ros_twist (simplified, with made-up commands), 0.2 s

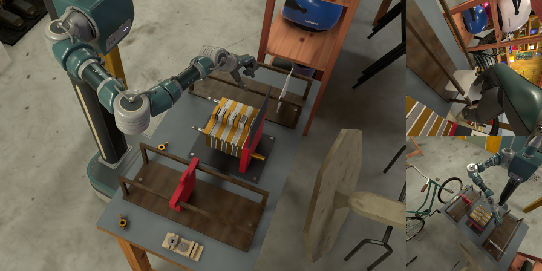R 551 159 1035, 56 7 -83, -12 99 1, 35, tips 15 13 124, 14 81 125, 6 44 74, -10 40 66, -21 39 60. Base. Camera 878 -735 2048, -28 49 -82, 86 50 0

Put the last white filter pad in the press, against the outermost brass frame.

twist: {linear: {x: 0.118, y: 0.209, z: -0.012}, angular: {x: 0.03, y: -0.05, z: 0.04}}
gripper: {position: 0.035}
thumb: {thumb_x: 0.000, thumb_y: 0.000, thumb_z: 0.000}
index: {index_x: 0.000, index_y: 0.000, index_z: 0.000}
middle: {middle_x: 0.000, middle_y: 0.000, middle_z: 0.000}
ring: {ring_x: 0.000, ring_y: 0.000, ring_z: 0.000}
little: {little_x: 0.000, little_y: 0.000, little_z: 0.000}
cmd_vel: {linear: {x: 0.000, y: 0.000}, angular: {z: 0.00}}
